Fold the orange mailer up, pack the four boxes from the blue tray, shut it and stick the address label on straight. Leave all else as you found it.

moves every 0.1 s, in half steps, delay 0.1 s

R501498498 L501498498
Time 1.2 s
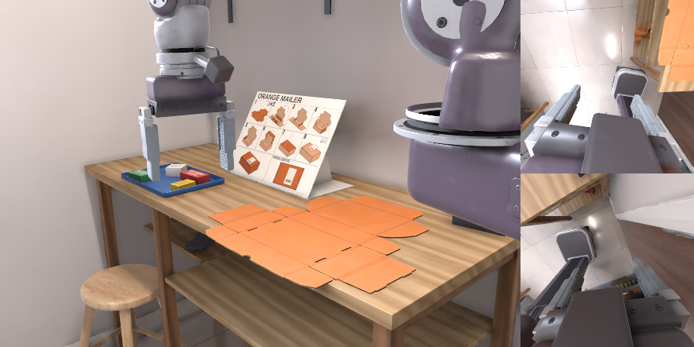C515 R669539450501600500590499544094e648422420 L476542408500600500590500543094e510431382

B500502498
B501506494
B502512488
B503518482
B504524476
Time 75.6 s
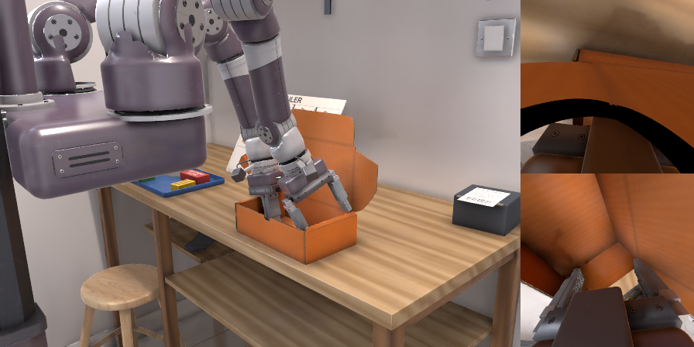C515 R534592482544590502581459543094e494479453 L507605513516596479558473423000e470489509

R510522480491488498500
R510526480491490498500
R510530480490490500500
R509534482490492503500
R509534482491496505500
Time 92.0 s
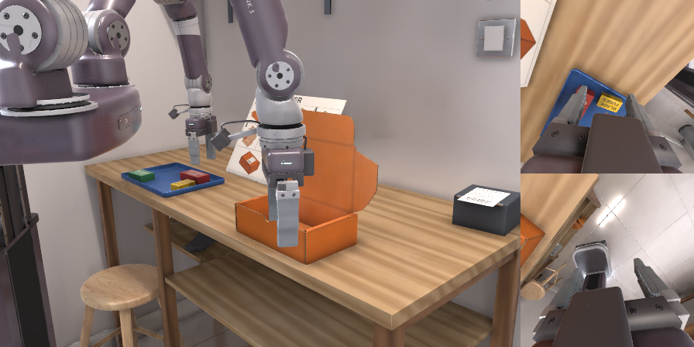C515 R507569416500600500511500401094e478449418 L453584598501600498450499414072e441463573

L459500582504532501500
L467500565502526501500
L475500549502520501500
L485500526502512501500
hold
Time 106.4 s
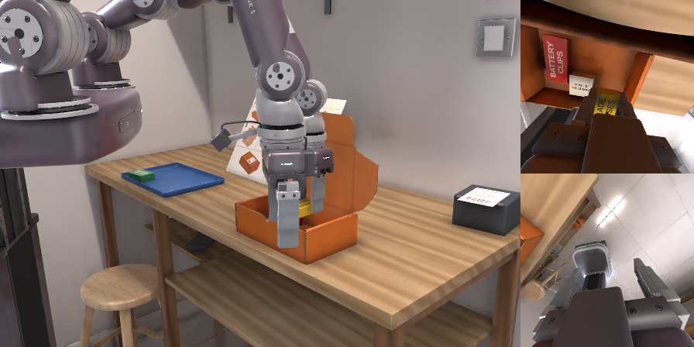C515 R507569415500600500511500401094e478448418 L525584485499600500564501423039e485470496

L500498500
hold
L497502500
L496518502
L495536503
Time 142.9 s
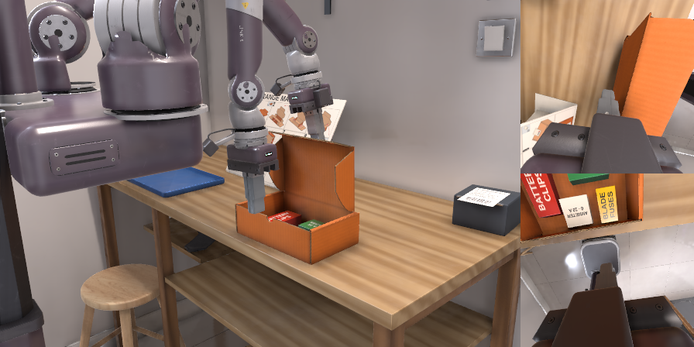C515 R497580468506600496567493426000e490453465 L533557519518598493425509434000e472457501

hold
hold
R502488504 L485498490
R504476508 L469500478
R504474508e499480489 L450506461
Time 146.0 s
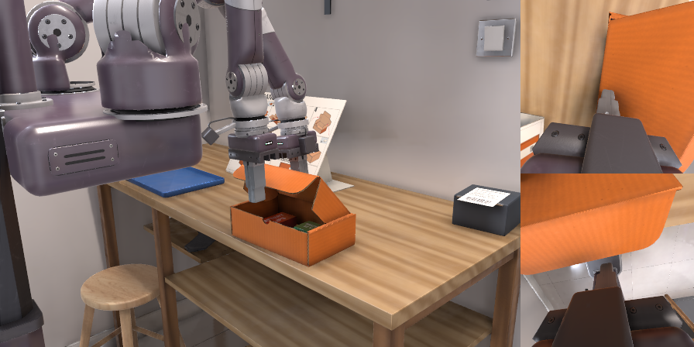C515 R498574470506600496566493426000e490449463 L522582510512598487425500434000e477470502

R518498504500496500500
R520516510
R520534516
R521534519
R521524522501500498500
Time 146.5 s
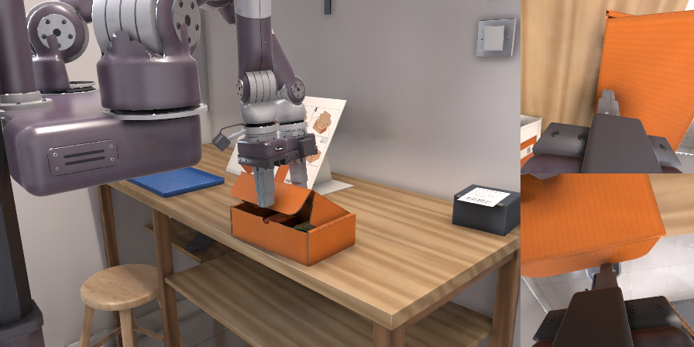C515 R503580473506600496568493427000e494454465 L522583509512598487425500434000e477471501

R518526519
R516530515 L500506500
R510522510
hold
hold
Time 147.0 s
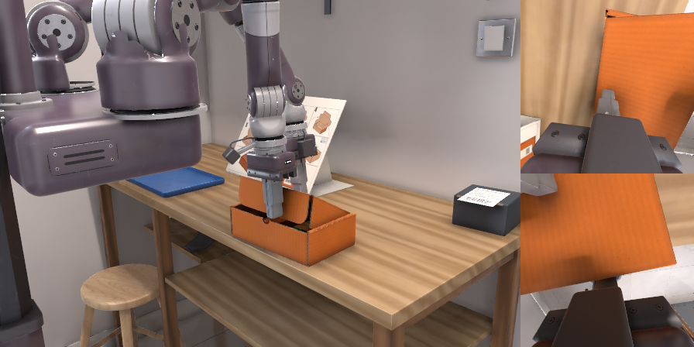C515 R507585476506600496568493427000e496460467 L522584509512598487425500434000e477471501

hold
R500502500
R500508500 L498506499
R498508499 L498508499
L497510498
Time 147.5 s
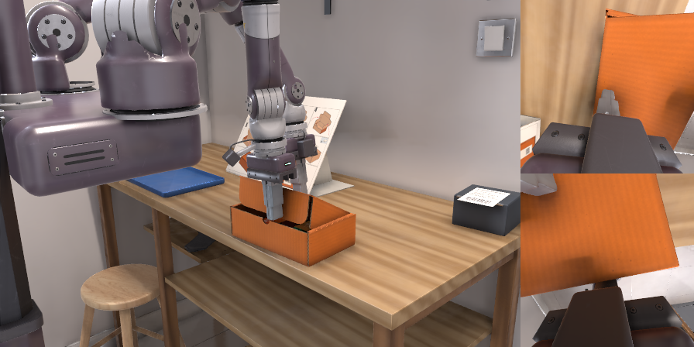C515 R507587476506600496568493427000e497461467 L522584509512598487425500434000e477471501

R497500498 L497512498
R497498495 L497514498
R487494485 L497516498
R473488473500500500500 L497520498
R460476461499500502500 L497524498
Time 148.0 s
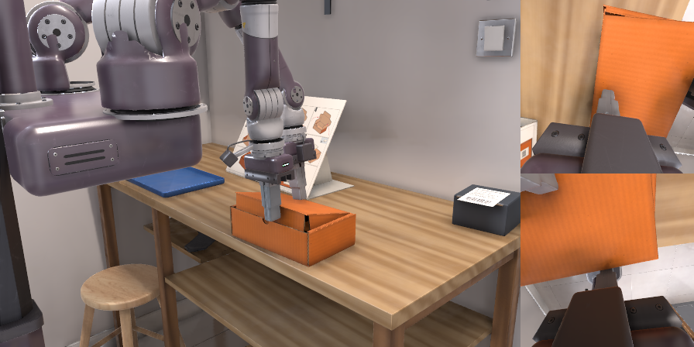C515 R505586475506600496568493427000e496461467 L521586508512598487425500434000e477473501

R453464456e471462485 L497524500e510518503
R467474467
hold
hold
R501500498 L496524499
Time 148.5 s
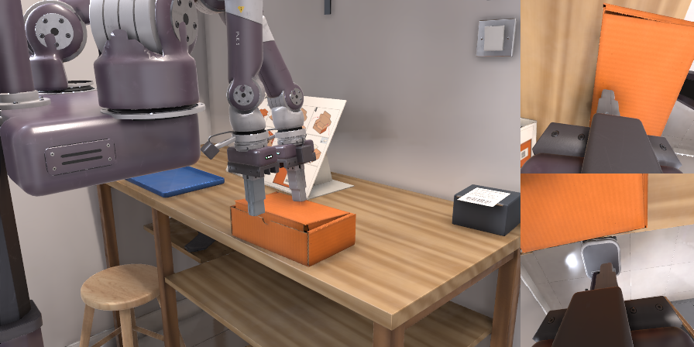C515 R498581468506600497569493427000e491455465 L521587508512598487425501434000e478473502

hold
R500500500
R505498497500500500536 L497520498
R526486477 L494492495502500504500
R551472454 L486462489505498507500
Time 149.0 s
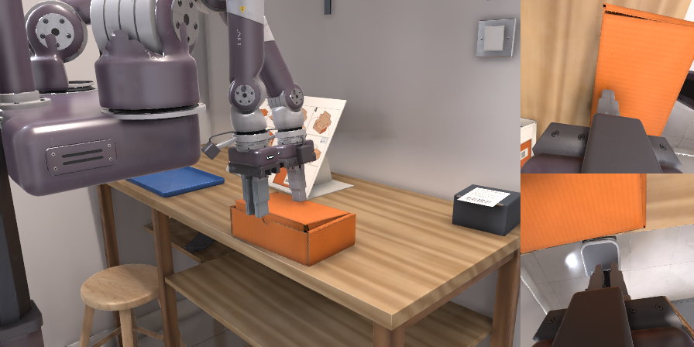C515 R500580466506600496569493428036e493453463 L520587508511599488425500434000e478472501

R570462433 L468452463509498507500
R577456418 L443462433513498510500
R579456415 L432482421514496511500
R577458421 L437498428511496511500
R566468435500500497500 L457520451508498509500
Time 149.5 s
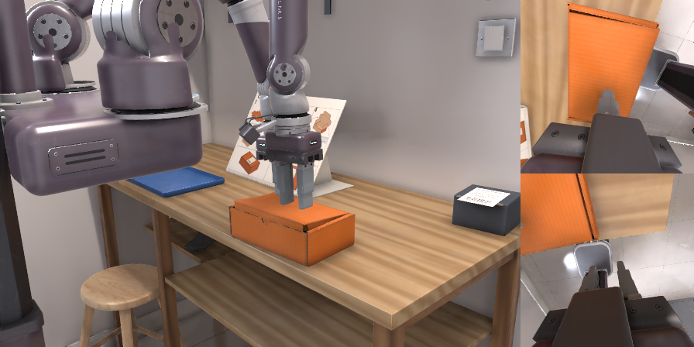C515 R518570450505600497569494427036e507445448 L509579495504600497427501431000e477461491

R554476451 L476534476
R531486471 L487526490500500503500
R510494487
hold
hold
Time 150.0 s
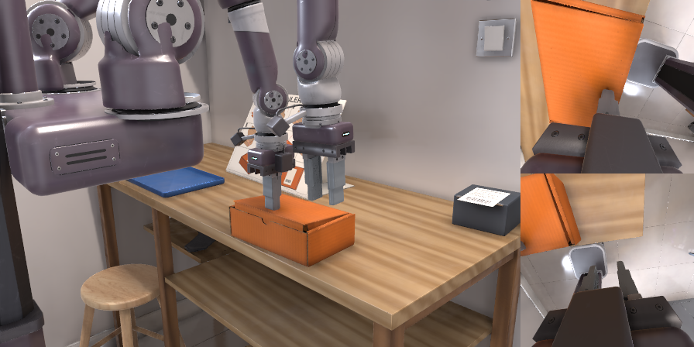C515 R527566441506600497569494427036e514439437 L505585490500600500427500431000e478463485

hold
hold
R498500499500500500500
L497504500
L497508500
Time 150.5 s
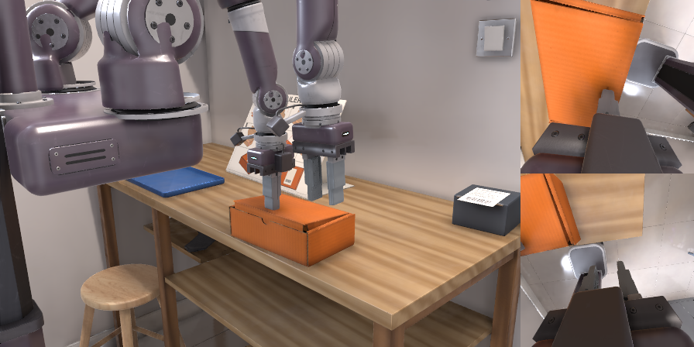C515 R527566441506600497569494427036e515440437 L505585490500600500427500431000e478463485

L497512500
L497516500
L497520500
L499500502
hold
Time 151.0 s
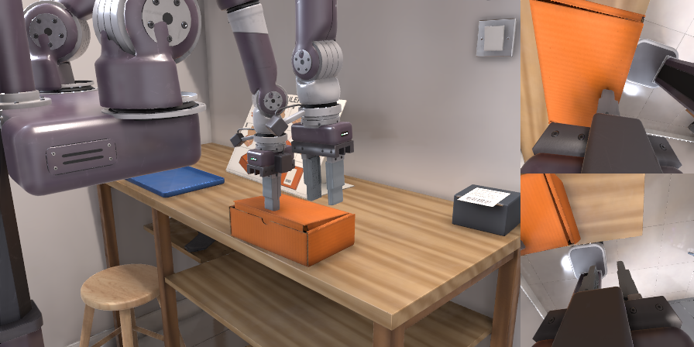C515 R527566441506600497569493427036e515440437 L505585490500600500427500431000e479464486

hold
hold
hold
hold
R481512518500500500464 L508478506500500497500
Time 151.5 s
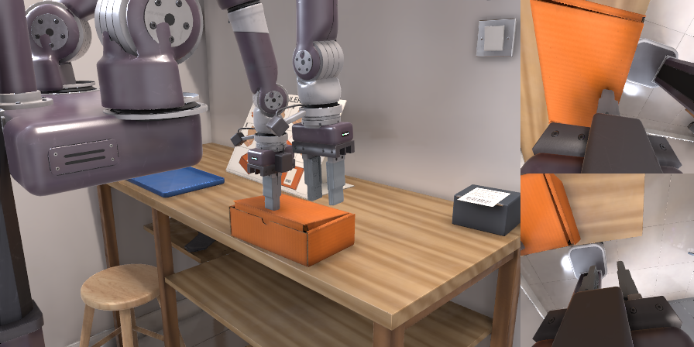C515 R527566441506600497569494427036e515440437 L505585490500600500428500431000e479464486

R460526538 L525460517498500496500
R445538554 L553466534495500493500
R436544559500498500500 L573486547492498494500e513520535
R435544563 L586496555492498494500
R439544564 L593506560493500492500
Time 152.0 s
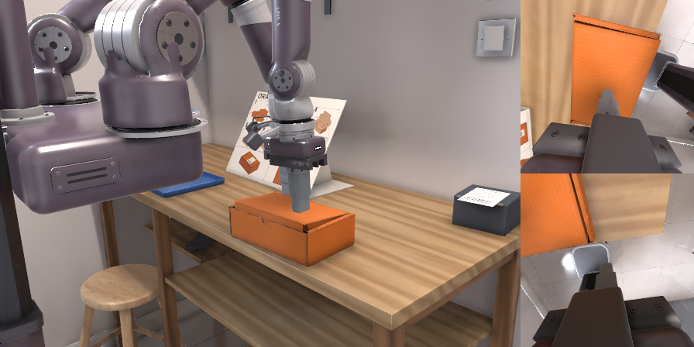C515 R516574452506600496569493428000e507447447 L516579497504600496428500431000e477463490

R439546564500500500500 L588518556492500491500
R439542562 L575528546495500491500
R450536557 L545548527495498491500
R470530555e479534550 L515562507496498492500
R493520545e499524540 L498558496497500495500e502550507
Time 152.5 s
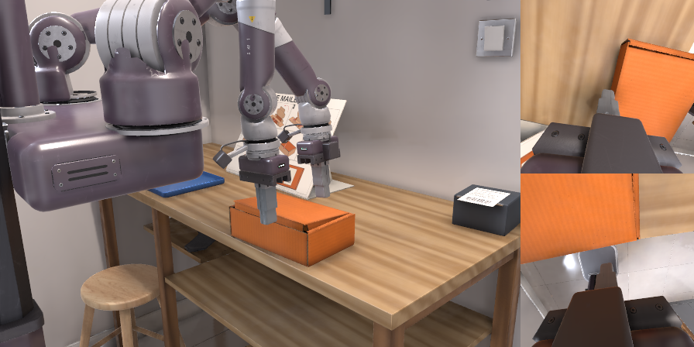C515 R502586469507600495569492428000e494460466 L534589509510599489428500430000e483482499

R510512536 L493540492498500496500
R511506521 L492524491
R505500509 L495510493500500497500
hold
hold
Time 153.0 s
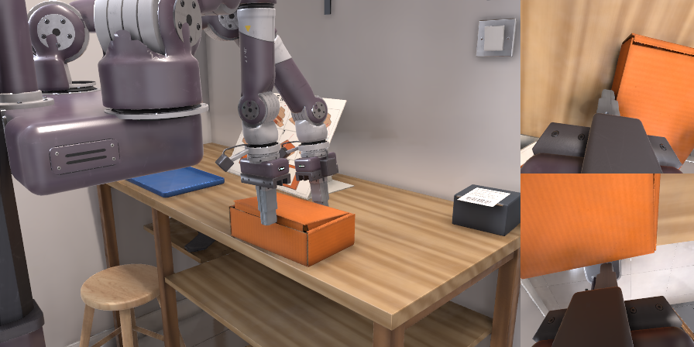C515 R504588474507600496569493428000e495462469 L534594508512599488428500430000e482486499

hold
R508500506500500500500
R513498513
R508496509
R503492505
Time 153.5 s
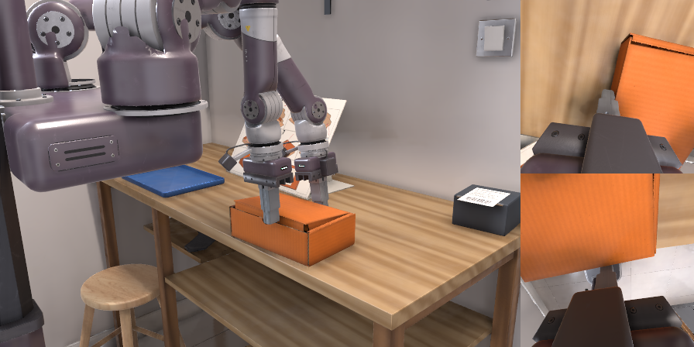C515 R505587476507600496569493428000e496461469 L534594508513599488428501430000e483486499

R502480501
R503462502e493470479
R506456505
R505456507
R508456509501498498500
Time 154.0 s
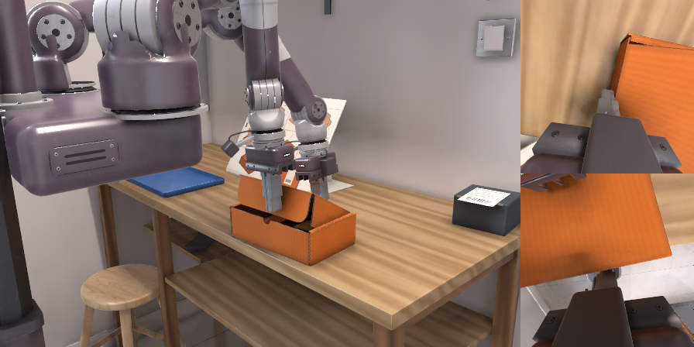C515 R506579477506600496569493428000e495455465 L534594508513599488428501430000e482486499

R509460507
R513460510
R509464507
R489482489
R466502466
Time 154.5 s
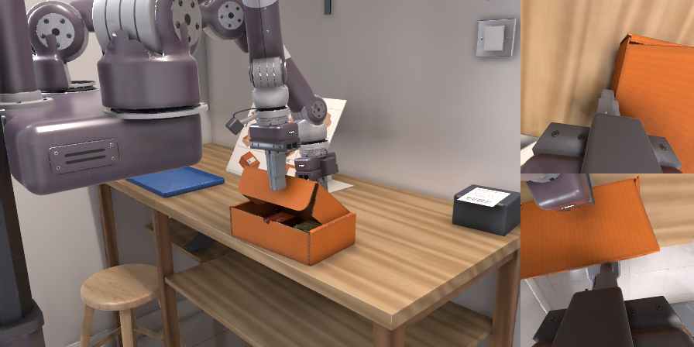C515 R508571479506600496570493429000e494448461 L534594508512599488428501430000e482486499

R456512458
R458510462
R460510464499502502500
R461510462
R462510460
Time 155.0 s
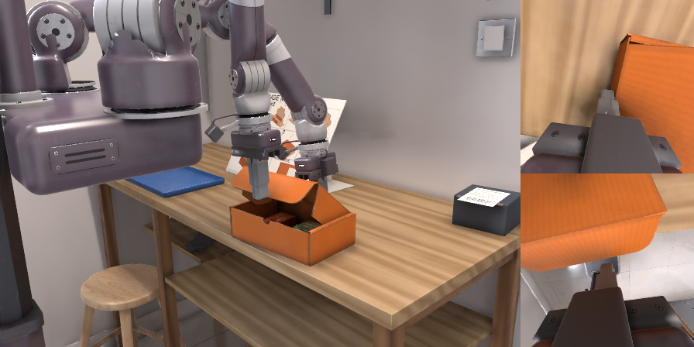C515 R498574469506600495569492428000e489448462 L534594508512599488428501430000e482486499

R474508472
R485506480
R494502488499500502500
hold
hold
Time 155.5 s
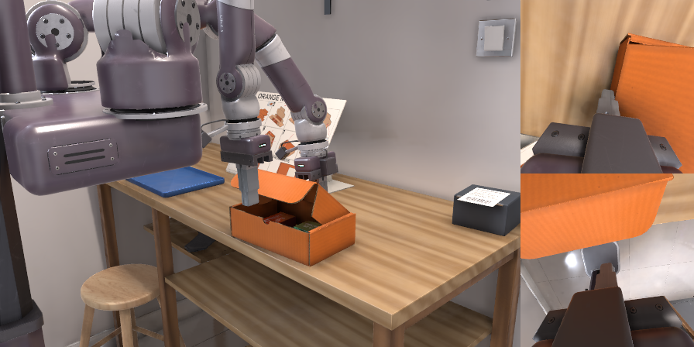C515 R495575466506600496569493428000e487449460 L534594508512599488428501430000e482486499

R501510488499470492540
R503520480498442483540
R505524474498430480540
R505522474498430480540
R506522477498428480540
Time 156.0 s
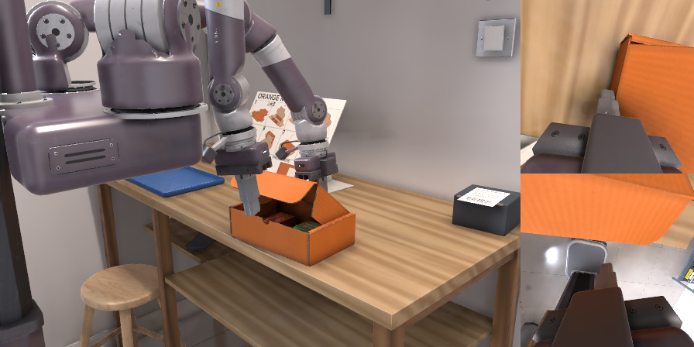C515 R496579463518598500590484460000e482453454 L534594508512599488428501430000e482486499

R506522477499428479540
R507522478500428480540e487532465
R506522479499428482540
R506524482498430480521
R510522487499430479500e513534503
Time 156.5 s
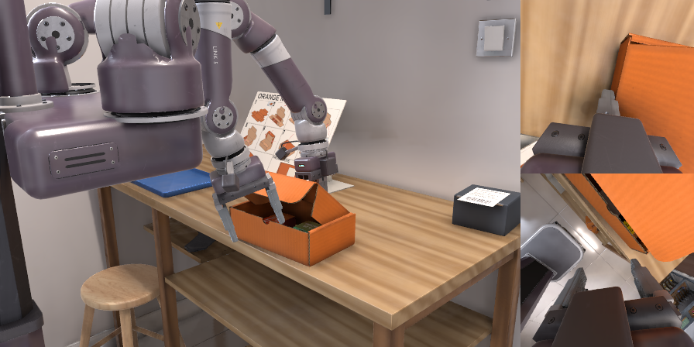C515 R498585458530594515592467522093e478461444 L534594508512599488428500430000e482487499

R514518501499428479500e527532514
R520514516499432482500e533526506 Le502502501
R532512530499458489500
R539512538
R534526534
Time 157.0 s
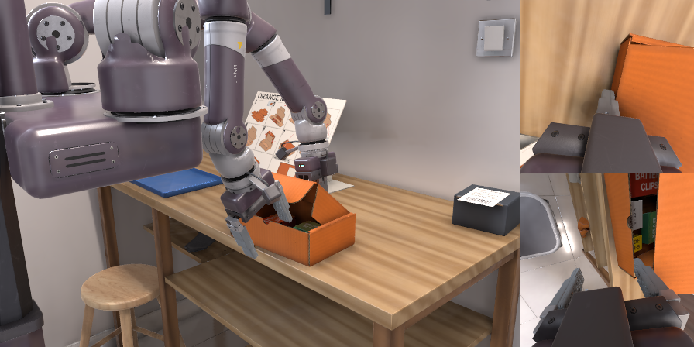C515 R504590462531590530564456564093e484468444 L534594508512599488428501430000e482486499

R526540525
R521552519
R518554519
R515546514
R507532508
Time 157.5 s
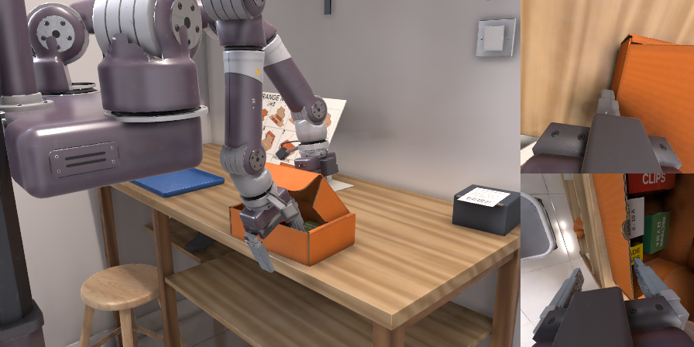C515 R511602469531590530564457564093e490479449 L534594508512599488428501430000e482486499

R503516502
hold
hold
hold
R496506502
R493512505
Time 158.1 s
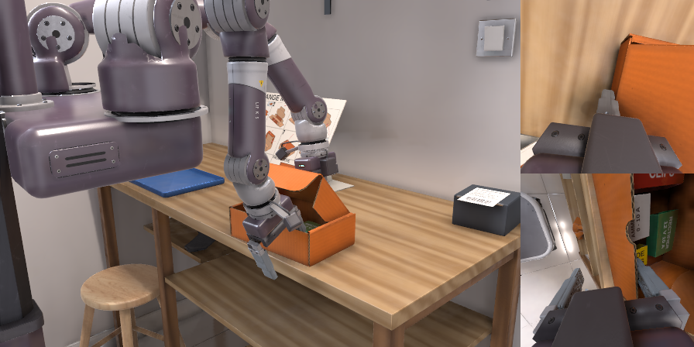C515 R512605470531590530564456563093e491484450 L534594508512599488428501430000e482486499

R498510506
R504506508
R508506509
R510506510
R508506509
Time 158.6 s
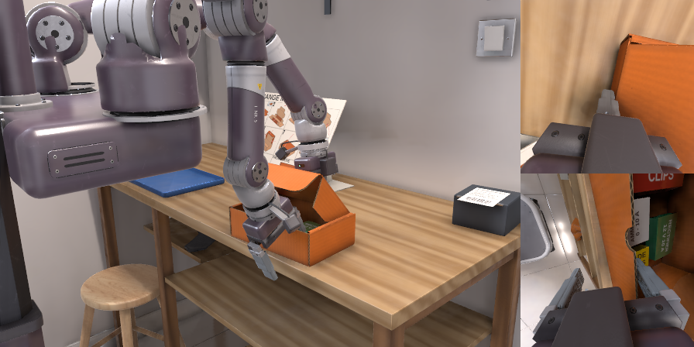C515 R513606472532589531564455563094e491486450 L534594508512599488428501430000e482487499

R508506509
R506506505
hold
hold
R497492498498500503500
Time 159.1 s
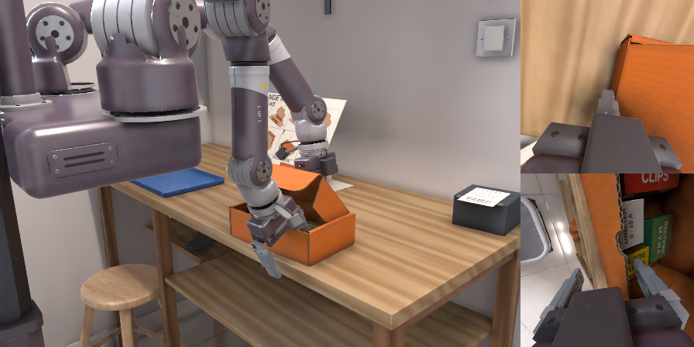C515 R514606473533589531563455563093e492486451 L534594508512599488428501430000e482487499

R494476495
R485454486
R476438476
R468434470
R463442463 L498496499
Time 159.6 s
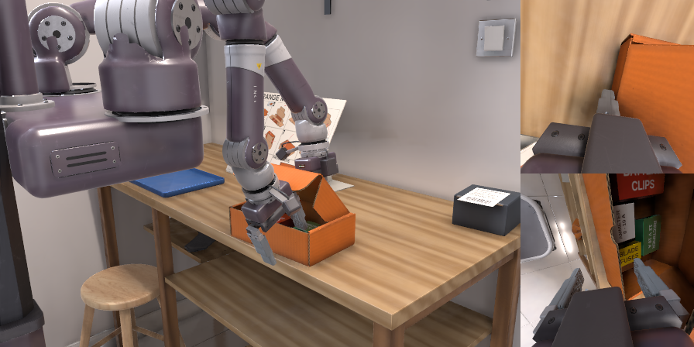C515 R510594469531590531564456563094e489474448 L534594508512599488428500430000e482486499

R451460452 L502494504
R442476442500504500500 L507486508
R447484448501522506500 L505464507
R461484462500544513460 L500438503
R474478482499562517460 L486420499500498500500
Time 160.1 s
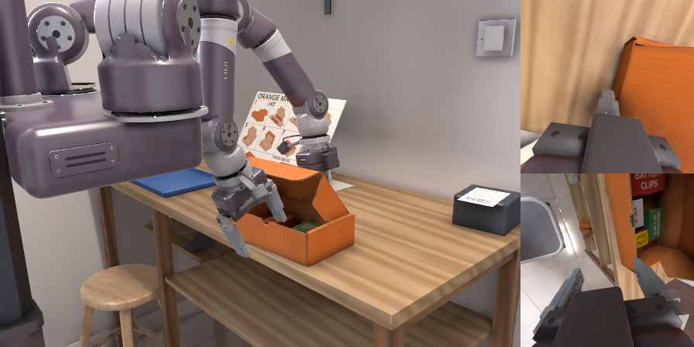C515 R499588458532591528571458556088e481467445 L535589509512599488428501430000e482484500

R481472498500572520460 L467418497
R487470510501574521460 L443438498
R489472517501574521460 L429468500
R490472520501576521483 L436498501
R491472521501576521500 L457514500
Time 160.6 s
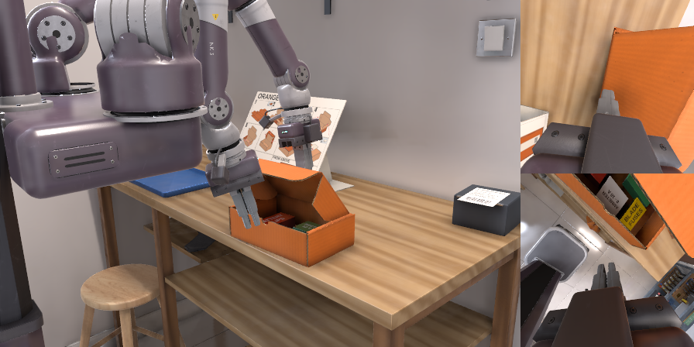C515 R495580459526596507596475493000e478456449 L522575509513598488429501430000e475464500

R493472522501574521500 L478522498
R496474522501572521500 L491522498
R503482522501568518500 L497520498
R510490523501564518500 L497518498
R509498517500546513500 L495514496
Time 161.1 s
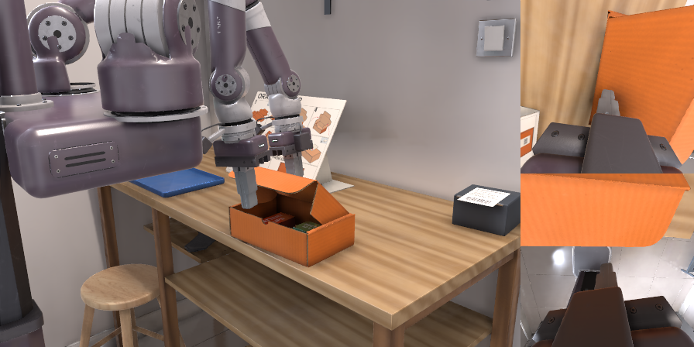C515 R495575465509600497576491436000e486448459 L519581508512599488429500430000e476467501

R505500507501522506500
hold
hold
hold
hold
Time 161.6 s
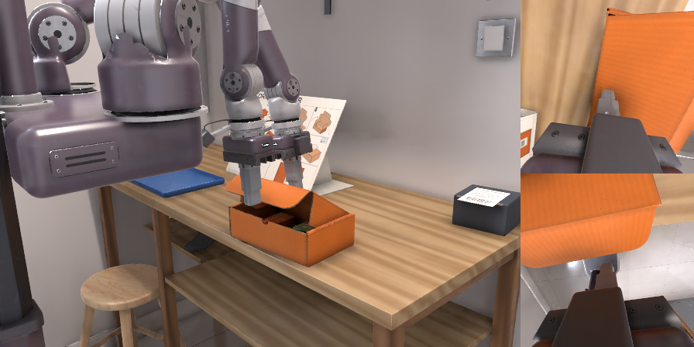C515 R496575466506600496570493429000e488448461 L519582508512599488429500430000e476467501

R511494511 L498498499
R523486523501502498500 L497496498
R524494524
R518514519
R515528514
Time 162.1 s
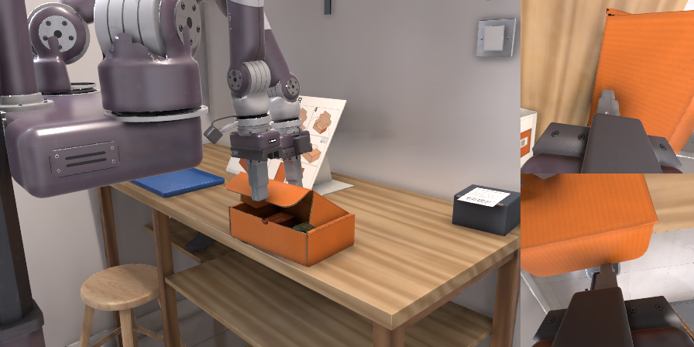C515 R500574470507600497569493428000e490447462 L519581508512599488429500430000e476467501

R513528513
R515522514
R518518516
R519520518
R516528518
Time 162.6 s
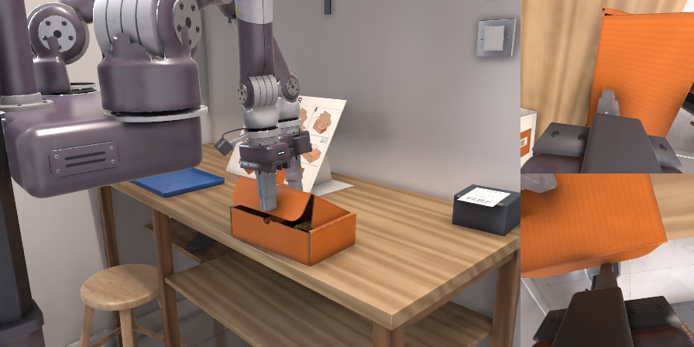C515 R504581474506600496569493428000e494454465 L519581508512599488429500430000e476467501

R513528515
R508516509
hold
hold
hold
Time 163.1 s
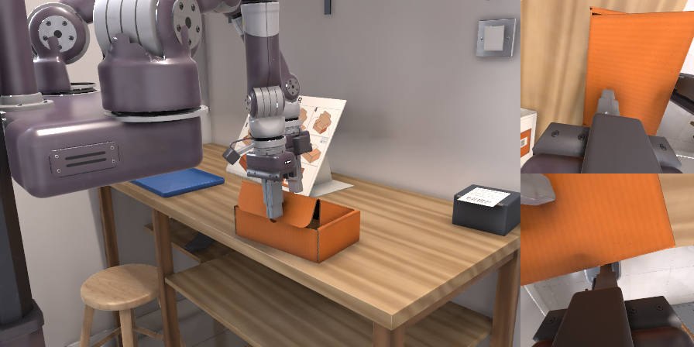C515 R506585477506600496569493428000e496460467 L519581508512599488429500430000e476467501

hold
R504476501500494500500 L511502511500494500500
R509458505500488500500 L521504522500488500500
R511466509500490500500 L516504518
R511484511
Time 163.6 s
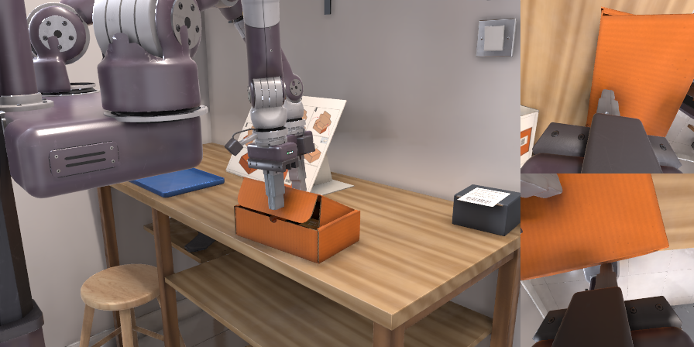C515 R508580477506600496573493432000e496456465 L522582511513599488432500426000e477469502

R513494513 L498500499
R511498511
hold
R500500503
hold
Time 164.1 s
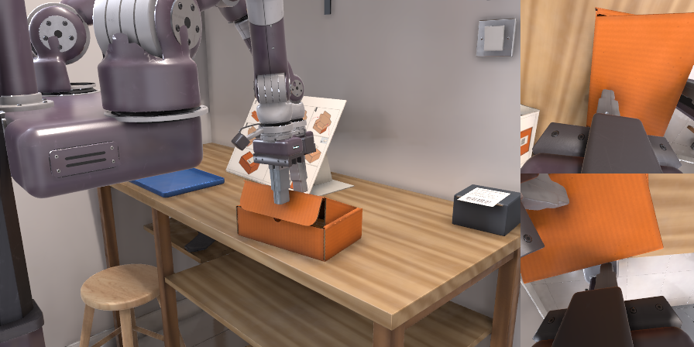C515 R510579480506600496573493432000e497456464 L522583511513599489433500426000e477470502

hold
L498500499
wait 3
R498498496501498498500 L503498500
R491490485507492495500 L518492506501498498500
R478480473512486491500 L536486516501496498500
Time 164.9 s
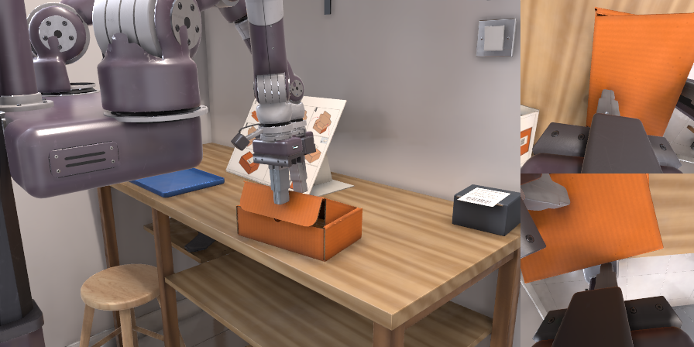C515 R510579480506600496574493433000e496455464 L522583511513599489433500426000e477470502

R469476465513482493500 L550492517
R467478461513482493500e453490415 L559504516500496500500e520548503
R472478461515478491500e448494401 L561514512500496500500e519528505
R477476462510458487500 L542540508500496500500e523564503
R477476462504434485540 L520562500500496500500e514572501
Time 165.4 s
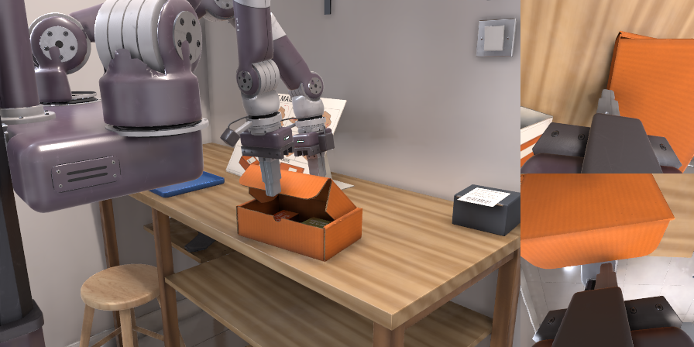C515 R506571476513599508582494444000e489447452 L536583516513599490435501424000e481481503

R481470470495416483540 L499558492
R495458491492420484527 L491536488501498496500
R507466513491428485500 L494520495
R517476526490428487500
R523484533490428487500
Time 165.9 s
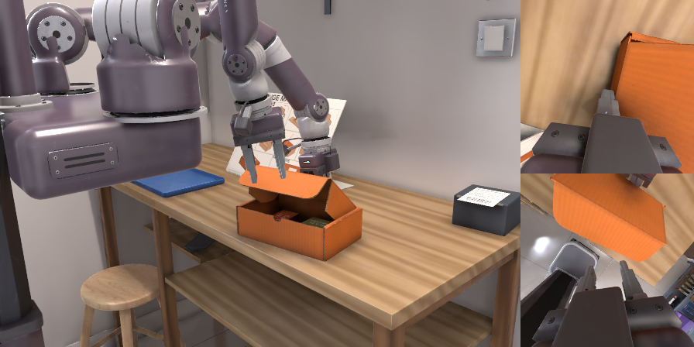C515 R505563473518597516598482501046e485442444 L536594515514599490437501423000e482489503

R523488536493428487500
R523490536494428485500
R523494536494432485500
R519508530494446488500
R516518522496462492500
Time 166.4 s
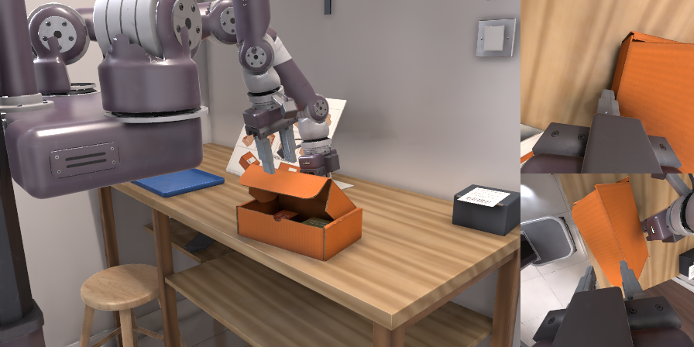C515 R512561484518596520571473566046e490441451 L536594515514598490437501423000e482489503

R509514512498480496500
R502504504501492498500
hold
hold
hold
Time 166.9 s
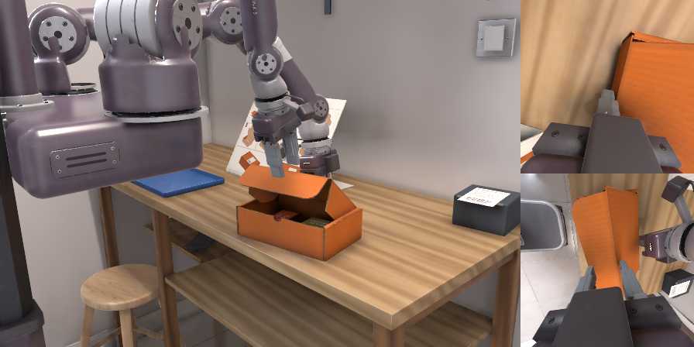C515 R513563486518596521560472575046e491443452 L537594515514598490437501423000e482489503

R503518505500502500500
R507538511
R507542511
R505532507
R505522507
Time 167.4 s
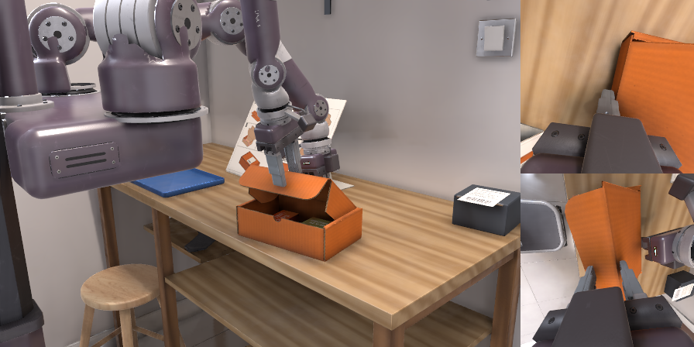C515 R515569488518596521561473575046e493449455 L537594515514598490437501423000e482489503

R507516508
R508514509
R509512512
R509512512
R507510511
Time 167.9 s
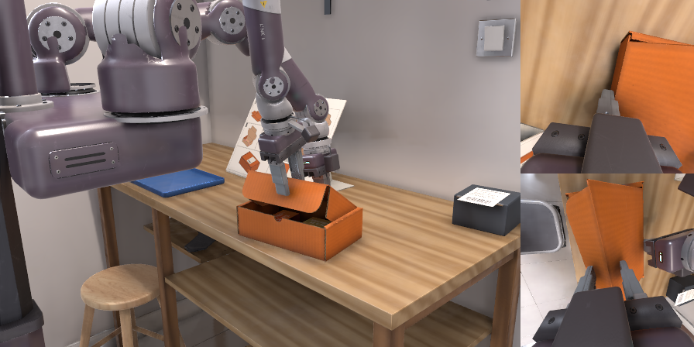C515 R516574490517596521561473574046e494454457 L537594515514598490437501423000e482489503

hold
R500500503
hold
hold
R503496502501500498493
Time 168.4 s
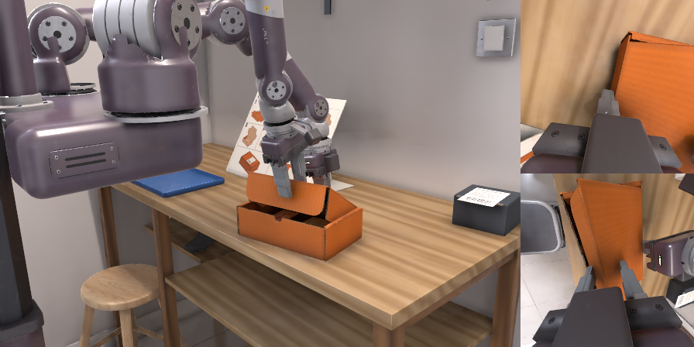C515 R517576492517596521561473574046e495455458 L537594515514598490437501423000e482489503

hold
R498504499
R495512493
R493518492
R492520491
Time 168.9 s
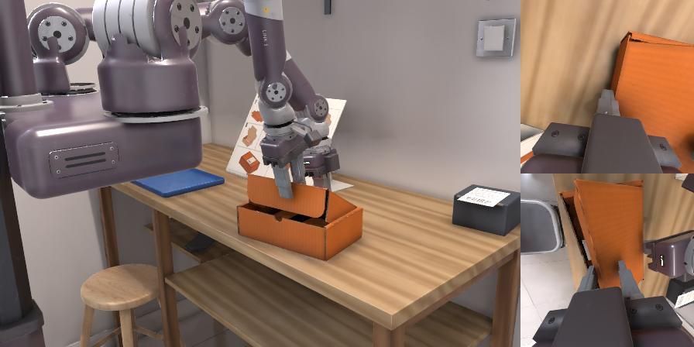C515 R517577491518596521561472574040e495456458 L537594515514598490437501423000e482489503

R491522488
R491520488
R492512491
R495504493
hold
